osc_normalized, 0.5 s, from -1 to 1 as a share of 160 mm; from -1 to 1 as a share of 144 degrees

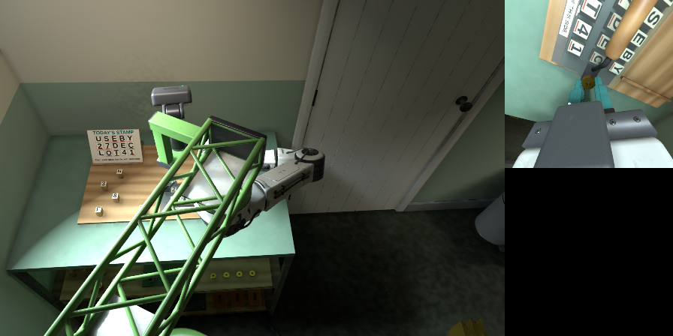R 624 192 87, 0 0 -100, 41 91 0, 23. Base. Camera -98 -224 1266, 57 21 -79, 41 -91 6

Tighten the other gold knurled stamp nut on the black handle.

[-0.043, -0.025, -0.002, 0.001, -0.001, -0.443, 0.67, 0.000, 0.000, 0.000]
